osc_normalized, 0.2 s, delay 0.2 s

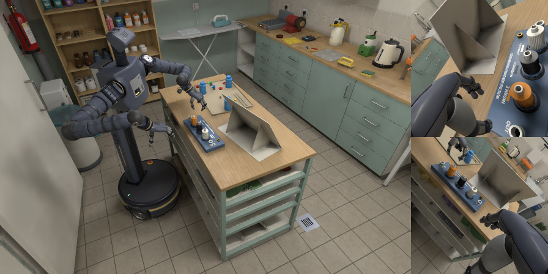R 432 -362 1093, 0 0 -100, 56 83 0, 96, tips 15 -12 123, 21 106 124, 4 106 125, -13 107 122, -28 104 102. L 462 145 970, 1 -3 -100, -100 -2 -1, 49, tips 15 -15 125, 24 -79 125, 6 -78 125, -10 -41 64, -22 -39 58. Base. Camera 994 -1260 1930, -26 73 -63, 96 29 -5

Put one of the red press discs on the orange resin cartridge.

[0.000, 0.000, 0.000, 0.000, 0.000, 0.000, -1.00, 0.000, 0.000, 0.000, 0.000, 0.000, 0.000, 0.000, 0.000, 0.000, 0.000, 0.000, 0.000, 0.000, 0.000, 0.000, 0.018, 0.306, -0.037, 0.003, 0.003, 0.227, -0.03, 0.000, 0.000, 0.000, 0.000, 0.000, 0.000, 0.000, 0.000, 0.000, 0.000, 0.006, -0.001, 0.000, 0.000, 0.000, 0.000, 0.000, 0.000]
